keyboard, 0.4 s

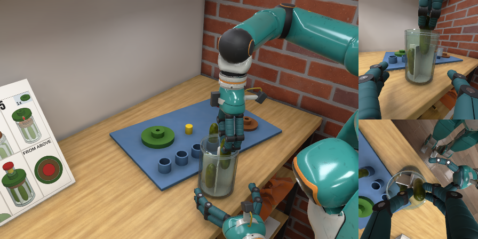R 123 446 619, 0 100 -9, 20 -9 -98, 18, tips 0 -18 146, 12 17 147, -12 19 147. L 123 547 554, -22 3 98, 98 -1 22, 122, tips 0 70 145, 12 -69 147, -12 -69 147. Base. Camera 609, 1 53 85, 100 -2 0

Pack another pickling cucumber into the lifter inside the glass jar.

R> z10 thumb 0 -7 0 index 0 7 0 middle 0 6 0 L> x1
